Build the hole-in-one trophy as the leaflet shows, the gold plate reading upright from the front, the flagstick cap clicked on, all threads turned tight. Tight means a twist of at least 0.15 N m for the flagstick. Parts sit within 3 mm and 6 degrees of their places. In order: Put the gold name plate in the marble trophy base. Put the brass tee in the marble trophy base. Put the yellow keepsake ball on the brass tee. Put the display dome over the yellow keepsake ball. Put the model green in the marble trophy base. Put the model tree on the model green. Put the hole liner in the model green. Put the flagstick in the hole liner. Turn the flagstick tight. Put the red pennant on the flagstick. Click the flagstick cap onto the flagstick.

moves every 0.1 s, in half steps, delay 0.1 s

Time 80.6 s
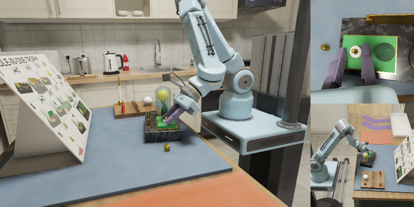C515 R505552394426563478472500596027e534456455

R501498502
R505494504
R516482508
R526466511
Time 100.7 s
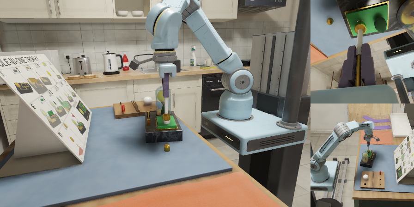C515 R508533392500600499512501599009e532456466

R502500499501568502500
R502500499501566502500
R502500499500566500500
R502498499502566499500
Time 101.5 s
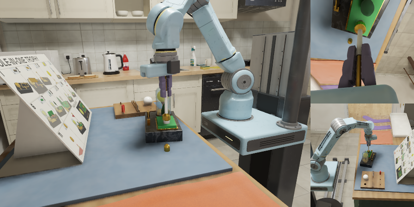C515 R508533392501600499588500548009e540451460

R499498498502568499500
R499496498502568499500
R499496498502566499500
R499496498502566499500
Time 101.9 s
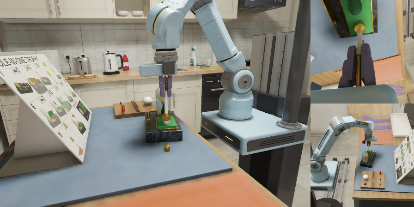C515 R508533391501600499600499493009e543450458

R499496498502566499500
R499496498502566499500
R500496500500566497500
R500496500500566497500
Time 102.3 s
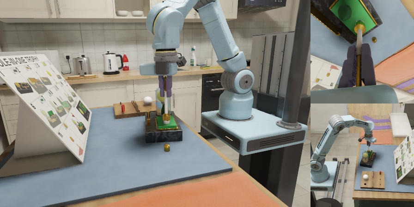C515 R508533390501600498587498451009e546449455

R499496498502566496500
R500496500502566496500
R500496500500566497500
R500496500500566497500
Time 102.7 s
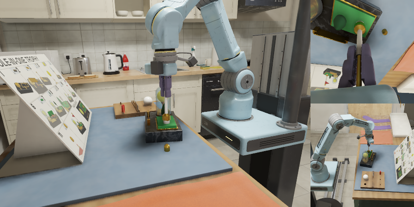C515 R508533390502600498548498412009e548448452

R500496500500564497500
R500496500502564499500
R500496500502566499500
R500496500500566497500
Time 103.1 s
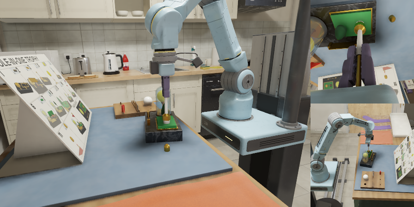C515 R508533390501600499507499400009e551448450

R500496500500566497500
R500496500500566497500
R498496501500568497500
R498496501503566498500
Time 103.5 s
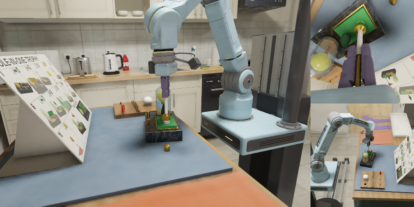C515 R507533390502600499452500412009e552447448

R500496500503566498500
R500496500502568499500
R500496500502566499500
R501496502500566497500
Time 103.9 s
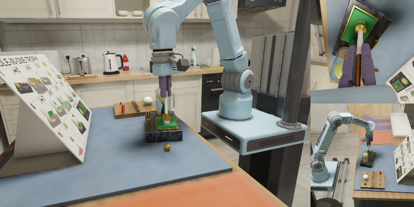C515 R507533390503600499419501441009e554447446

R501496502500566497500
R500498500499566496500
R500498500499564496500
R501498502500566497500
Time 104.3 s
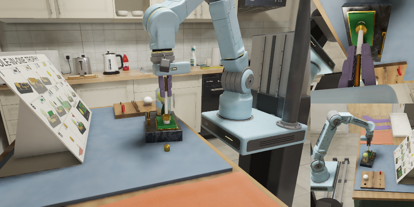C515 R506533391503600496401503487009e556447444

R501498502500566497500
R501498502502568496500
R503498500502568496500
R503498500500566497500
